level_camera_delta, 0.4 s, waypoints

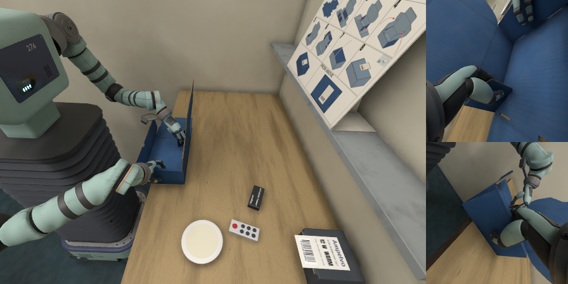R -170 569 407, 34 94 7, 1 -8 100, 21, tips 14 38 99, 17 69 108, 4 75 105. L -124 575 616, 27 96 -3, -72 22 66, 0, tips 13 -38 102, 17 -47 104, 3 -47 104. Base. Camera 1405, 2 68 73, 100 -3 0

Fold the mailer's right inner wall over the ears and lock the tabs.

R501500499500500500479t501523492i500481493m500481497 L501507500501500501500t503483491i500520490m500506497 B500500500
